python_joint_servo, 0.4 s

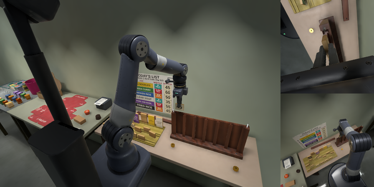R joints 21 28 87 -1 64 69, 467 -157 264, 0 -1 -100, 100 1 0, 10. Torso joints 528. Base. Camera -293 -367 764, 75 48 -46, 49 -87 -11
arm.servo_j([0.364, 0.493, 1.525, -0.010, 1.120, 1.204])
arm.gripper.move(0.010)
torso.move(0.528)
base.move(0.000, 0.000, 0.000)

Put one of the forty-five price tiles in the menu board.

arm.servo_j([0.369, 0.552, 1.553, -0.010, 1.035, 1.200])
arm.gripper.move(0.008)
